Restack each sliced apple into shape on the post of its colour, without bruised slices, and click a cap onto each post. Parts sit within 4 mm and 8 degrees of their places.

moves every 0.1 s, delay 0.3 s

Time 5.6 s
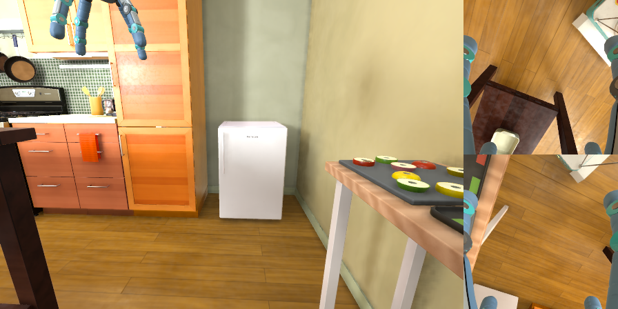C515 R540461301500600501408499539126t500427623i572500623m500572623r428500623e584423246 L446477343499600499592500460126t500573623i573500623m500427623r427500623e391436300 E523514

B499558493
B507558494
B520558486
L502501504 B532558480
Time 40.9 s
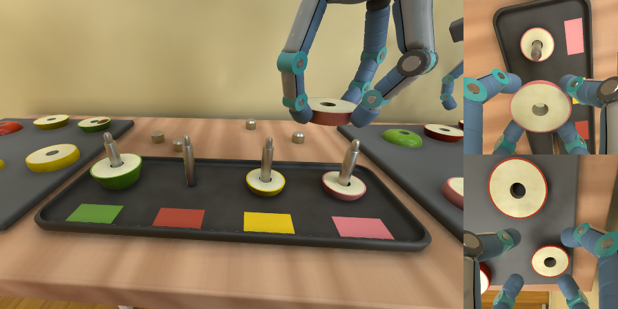C530 R600524329499600500575501566050t500468623i532500624m500532623r468500623e630453266 L520513295500600500550500414047t500530623i531500623m500470623r471500623e451440288 E498530

hold
hold
hold
Le498504502
Le496511505
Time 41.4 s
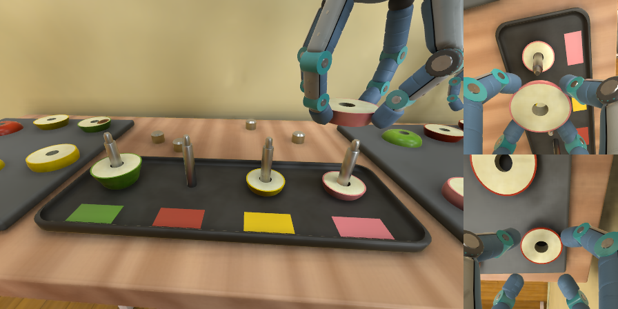C530 R606525331500600500575500566050t500468623i532500624m500532623r468500623e631454266 L523513294500600500550500413047t500530623i531500623m500470623r471500623e454441287 E498530

Le495516507
R500503500 L503500499
R500508499 L508501498
R501512498 L511503497
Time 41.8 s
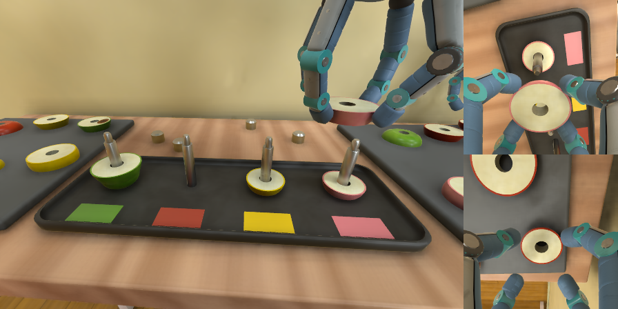C530 R606525331500600500575500566050t500468623i532500624m500532623r468500623e631454266 L523513294500600500550500413047t500530623i531500623m500470623r471500623e454443288 E498530

R501513499t500503500i496500500m500497500r504500500e499502502 L510506498
R500509499t500504500i494500500m500495500r506500500 L506509499
R499503500t500504500i494500500 L503510499
Rt500504500i494500499m500495500r506500499 L501511498
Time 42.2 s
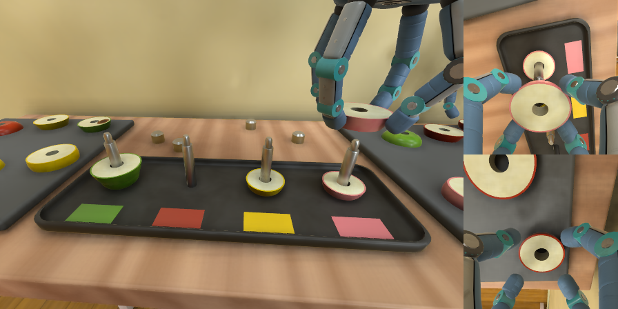C530 R606529331500600500575500566050t500469623i532500624m500532623r468500623e631455266 L527515293500600500550500413047t500530623i531500623m500470623r471500623e456447289 E498530

Rt500504500i494500499m500495500r506500499 L500512499
Rt500504500i499500500m500495500r501500500 L499517500
Rt500502499i495500498m500496498r505500498 L500522499
R500494499m500496498 L500521498
